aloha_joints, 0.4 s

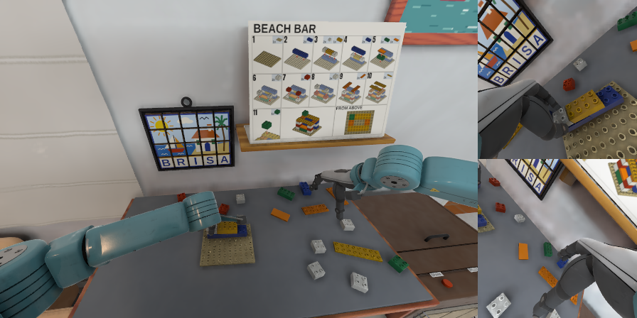R joints 101 90 -98 128 -120 58 -133, 447 -377 152, 0 0 -100, 100 0 0, 96, tips 15 -12 123, 21 106 124, 4 106 125. L joints 77 8 -86 93 32 -85 81, 520 -37 63, 0 0 -100, -100 6 0, 16, tips 10 -24 124, 15 -64 125, 7 -45 62. Torso joints 274. Base. Head -16 34. Camera 167 -25 548, 80 -23 -56, -28 -96 0
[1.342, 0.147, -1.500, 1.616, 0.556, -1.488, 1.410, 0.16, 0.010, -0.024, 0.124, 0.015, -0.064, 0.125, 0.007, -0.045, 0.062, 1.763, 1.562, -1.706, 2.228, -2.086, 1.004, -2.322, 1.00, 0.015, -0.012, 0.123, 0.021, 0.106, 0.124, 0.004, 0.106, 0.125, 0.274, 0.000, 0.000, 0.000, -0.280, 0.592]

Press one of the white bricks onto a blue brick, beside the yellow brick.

[1.337, 0.150, -1.504, 1.613, 0.554, -1.471, 1.397, 0.00, 0.014, -0.045, 0.118, 0.019, -0.043, 0.118, 0.007, -0.045, 0.062, 1.763, 1.562, -1.707, 2.228, -2.086, 1.004, -2.322, 1.00, 0.015, -0.012, 0.123, 0.021, 0.106, 0.124, 0.004, 0.106, 0.125, 0.274, 0.000, 0.000, 0.000, -0.278, 0.592]
